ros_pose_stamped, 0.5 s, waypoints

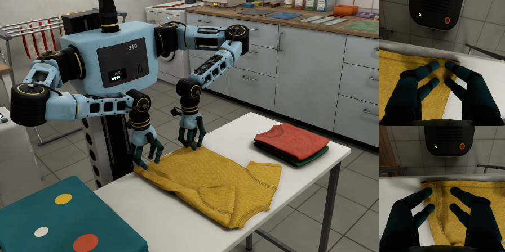R 335 -92 39, 0 3 -100, 0 100 3, 32, tips 18 -25 131, 19 24 132, -19 23 131, -19 -23 131. L 335 109 16, 0 0 -100, -17 99 0, 9, tips 19 13 131, 19 -13 131, -19 -13 131, -19 13 131. Base. Camera 1207 -603 688, -69 55 -47, 65 76 -6
right_pose: {position: {x: 0.3351, y: -0.0920, z: 0.0393}, orientation: {x: -0.002, y: -1.000, z: -0.017, w: 0.000}}
right_gripper: {position: 0.0323}
right_thumb: {thumb_x: 0.0185, thumb_y: -0.0249, thumb_z: 0.1309}
right_index: {index_x: 0.0186, index_y: 0.0236, index_z: 0.1318}
right_middle: {middle_x: -0.0186, middle_y: 0.0234, middle_z: 0.1313}
right_ring: {ring_x: -0.0186, ring_y: -0.0225, ring_z: 0.1315}
left_pose: {position: {x: 0.3348, y: 0.1090, z: 0.0165}, orientation: {x: -0.086, y: 0.996, z: -0.001, w: 0.001}}
left_gripper: {position: 0.0091}
left_thumb: {thumb_x: 0.0187, thumb_y: 0.0127, thumb_z: 0.1309}
left_index: {index_x: 0.0186, index_y: -0.0125, index_z: 0.1309}
left_middle: {middle_x: -0.0186, middle_y: -0.0127, middle_z: 0.1307}
left_ring: {ring_x: -0.0186, ring_y: 0.0126, ring_z: 0.1309}
base: {forward: 0.0000, left: 0.0000, turn_left: 0.000}

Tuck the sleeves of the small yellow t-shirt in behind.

right_pose: {position: {x: 0.3371, y: -0.0990, z: 0.0373}, orientation: {x: -0.002, y: -1.000, z: -0.014, w: -0.002}}
right_gripper: {position: 0.0372}
right_thumb: {thumb_x: 0.0184, thumb_y: -0.0263, thumb_z: 0.1309}
right_index: {index_x: 0.0186, index_y: 0.0278, index_z: 0.1313}
right_middle: {middle_x: -0.0186, middle_y: 0.0269, middle_z: 0.1310}
right_ring: {ring_x: -0.0186, ring_y: -0.0273, ring_z: 0.1310}
left_pose: {position: {x: 0.3348, y: 0.1093, z: 0.0149}, orientation: {x: -0.091, y: 0.996, z: -0.001, w: 0.001}}
left_gripper: {position: 0.0103}
left_thumb: {thumb_x: 0.0189, thumb_y: 0.0129, thumb_z: 0.1310}
left_index: {index_x: 0.0186, index_y: -0.0145, index_z: 0.1319}
left_middle: {middle_x: -0.0186, middle_y: -0.0127, middle_z: 0.1317}
left_ring: {ring_x: -0.0186, ring_y: 0.0128, ring_z: 0.1313}
base: {forward: 0.0003, left: 0.0000, turn_left: 0.000}
